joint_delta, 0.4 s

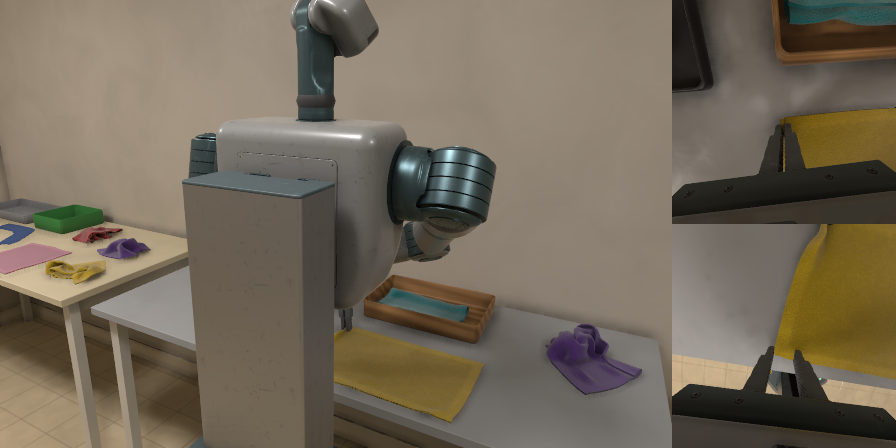R joints 61 -16 -112 94 -117 83 -65, 293 196 836, 0 -6 -100, 5 -100 6, 36. L joints 78 33 -122 100 -109 50 -101, 527 173 816, 0 -8 -100, 5 -100 8, 4. Torso joints 860. Base. Camera -666 -417 1532, 85 45 -28, 47 -88 1

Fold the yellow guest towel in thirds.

R497499496497494496500500 L499499499498499500500496 B500500500
